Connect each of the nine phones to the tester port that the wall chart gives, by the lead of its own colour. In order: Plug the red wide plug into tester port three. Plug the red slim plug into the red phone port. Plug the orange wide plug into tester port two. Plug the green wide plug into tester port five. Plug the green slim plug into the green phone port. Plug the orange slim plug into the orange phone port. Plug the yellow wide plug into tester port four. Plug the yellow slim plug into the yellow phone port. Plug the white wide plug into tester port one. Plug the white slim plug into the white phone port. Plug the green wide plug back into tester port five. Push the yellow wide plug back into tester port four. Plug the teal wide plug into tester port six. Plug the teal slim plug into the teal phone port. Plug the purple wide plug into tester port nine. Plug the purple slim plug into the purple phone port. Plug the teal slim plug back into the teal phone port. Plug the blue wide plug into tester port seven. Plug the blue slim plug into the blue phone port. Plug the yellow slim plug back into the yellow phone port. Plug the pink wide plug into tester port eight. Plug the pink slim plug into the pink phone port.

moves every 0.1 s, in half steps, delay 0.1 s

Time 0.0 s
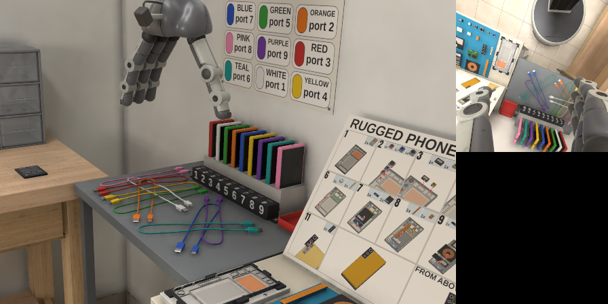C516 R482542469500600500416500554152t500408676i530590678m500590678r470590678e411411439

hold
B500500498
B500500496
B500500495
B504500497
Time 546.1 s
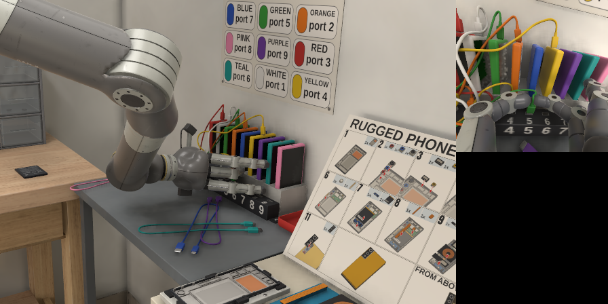C516 R511599552585514551552490415002t500485657i530604672m500511659r470602673e472527443

R490502494i500508495r500509494
Ri500508494m500499500r500509494
Ri500508495r500508495
Ri500506495r500506496
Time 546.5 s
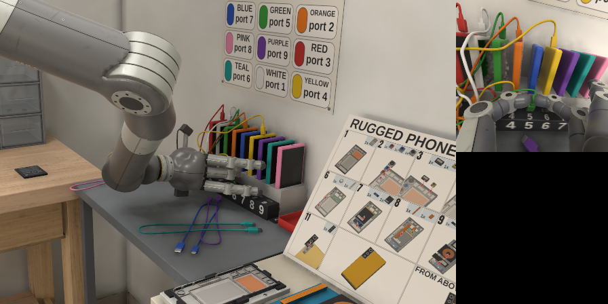C516 R509600551585514550552490415003t500485658i530612667m500511660r470612667e472528442

Ri500505496r500505497
Ri500504496r500504497
Ri500507494r500503498
R500502500r500503498
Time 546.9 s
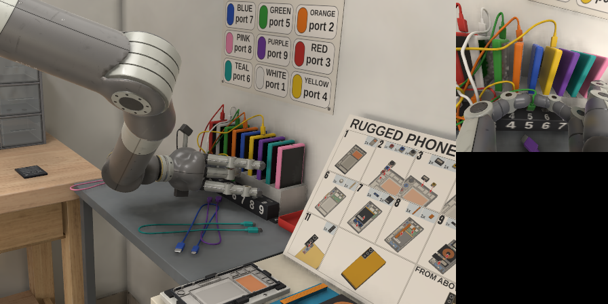C516 R509600551585514550552489415003t500485658i530615665m500511660r470620661e472528442

R500504500i500507494
R503504503500498500500
R505502504500496500500r500501499
R505502504
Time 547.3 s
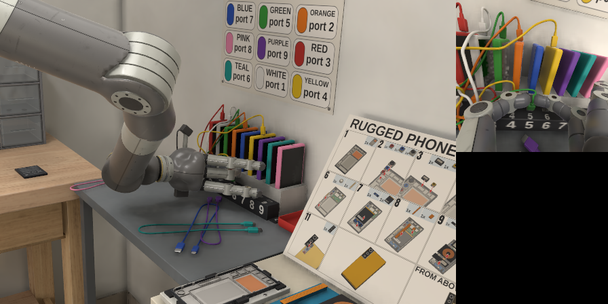C516 R509600551585514551552489416003t500485658i530619662m500511660r470622659e472528442

R506502505500498500500
R507502504500496500500
R507504504
R507504504500498500500
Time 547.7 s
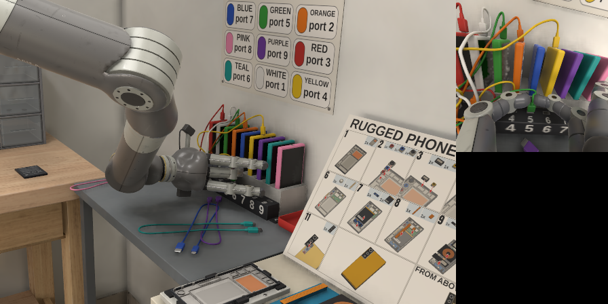C516 R510600552584514553554489417003t500485658i530619662m500511660r470622659e472526442

R506504505500498500500
R507504504500498500500
R509504505500498500500
hold
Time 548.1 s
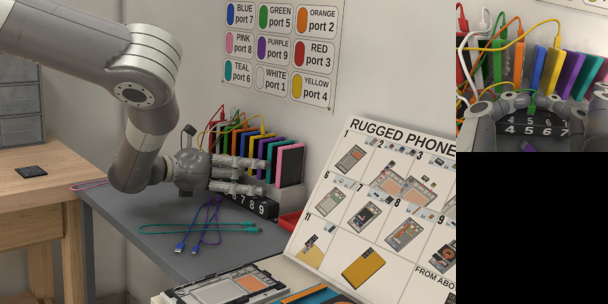C516 R511600552583514555556489418002t500486657i530619662m500512660r470622659e473525443

hold
R507504504500496500500
R507504504500492500500
R506504502500490500500
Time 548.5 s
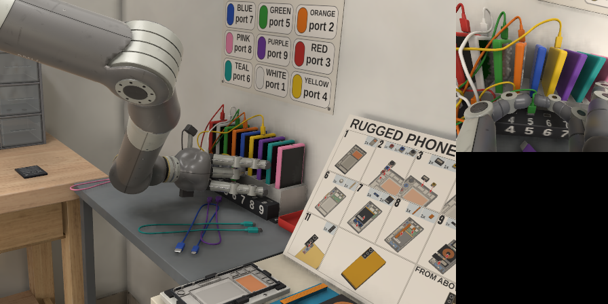C516 R511600552581514557558490419002t500486656i530619662m500512660r470622659e473523443

R505504504500490500500
R503504503500494500500
R503504503
hold
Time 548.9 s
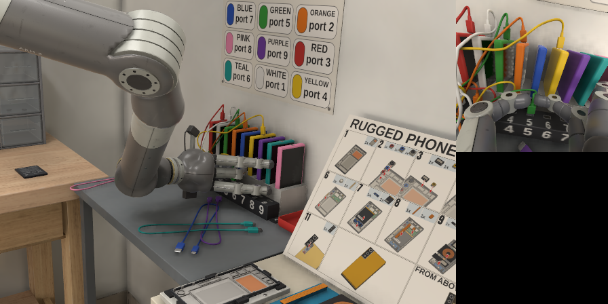C516 R511600553577514562563490423003t500486657i530621660m500512660r470622659e474520442

hold
R504506501
R504506501503498503500
R506508502
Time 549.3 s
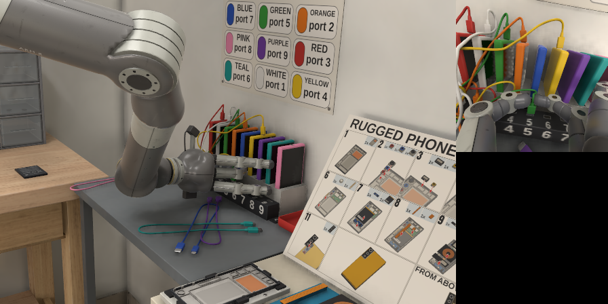C516 R511600553577514562563490423003t500486657i530621660m500512660r470622659e474520442

R507508501503500503500
R506508500505500504500
R507510501
R507510501502500501500
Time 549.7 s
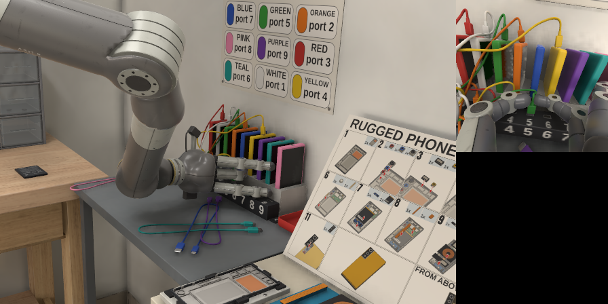C516 R511600552577514563564494423003t500485657i530620661m500512660r470622659e474521441

hold
hold
hold
R504508501
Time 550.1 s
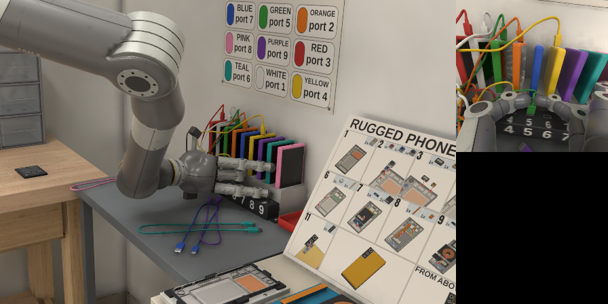C516 R511600552577514563564494423003t500485657i530620661m500512660r470622659e474521441

Rt500501500m500497499
R504504501t500503499i500501499m500494497r500496503
R503504500t500506498i500497502m500490495r500492506
R502504501t500507497i500494505m500489494
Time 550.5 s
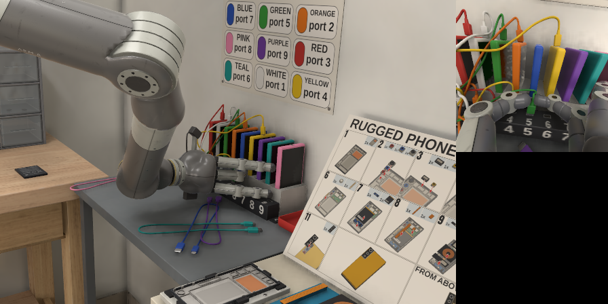C516 R512600552577514563564494423002t500485657i530620661m500511660r470622659e474521441

Ri500492506r500492506
Ri500493505m500490494r500492506
Ri500492506
Rr500492506
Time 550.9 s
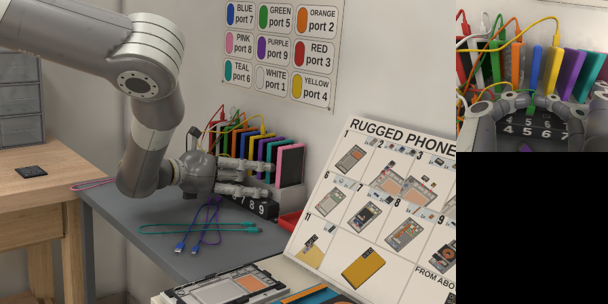C516 R512600552577514562563495422000t500486657i530616664m500510659r470619662e474521441

hold
hold
R502504504i500492505r500492506
hold
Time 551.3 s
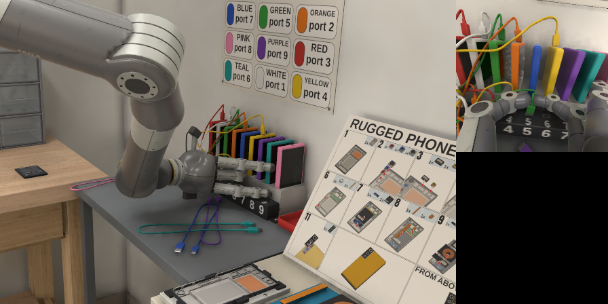C516 R512600552578514561562495422000t500486657i530616665m500510659r470617663e474522440

R503504505498500499500
R503504505495504496500
R502506507494506495500
R505506507494508495500i500492505r500492505
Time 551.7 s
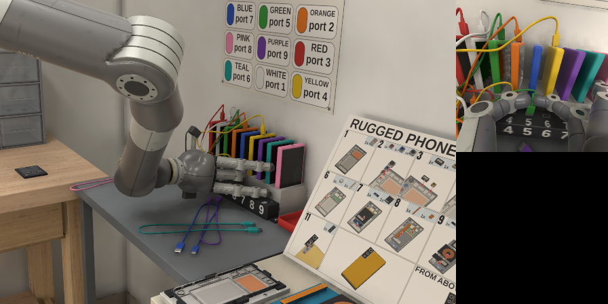C516 R512600552579514559560493421000t500486657i530615665m500510659r470614665e473523441

Rr500492505
R506508505i500492505r500492505
R509510505i500492505r500492505
R509512505496500499500
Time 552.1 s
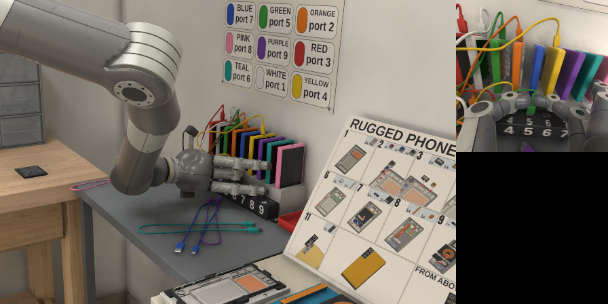C516 R511600552582514556557491418000t500487656i530612667m500510659r470607670e473525442

hold
R509512505
Ri500492505
hold
hold
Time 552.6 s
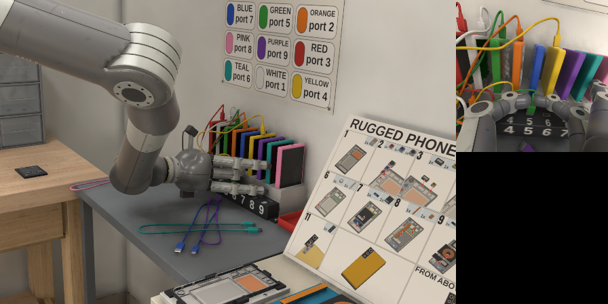C516 R511600552582514555556490418000t500487656i530611667m500510659r470605672e472525443

R509512505
R509512505498494499500t500504499i500492505m500492496
R509512505497490497500t500503500m500494497
R509512505496490499500
R509510505496488499500t500503500m500495498e506474508
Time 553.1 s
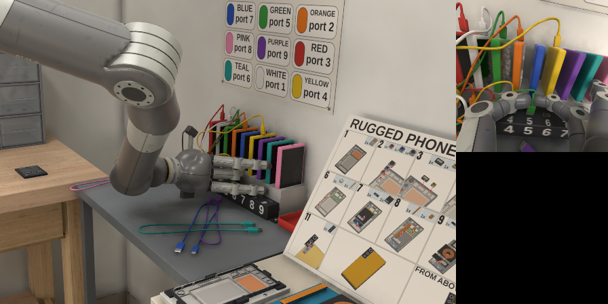C516 R511600552582514556558490419000t500487656i530611667m500510659r470605671e473525442

R510510506497486497500t500502500i500492505m500496498r500496502e506474511
R510510506497484497500r500497502
Rr500497502
R513512506i500492505m500496498r500497501
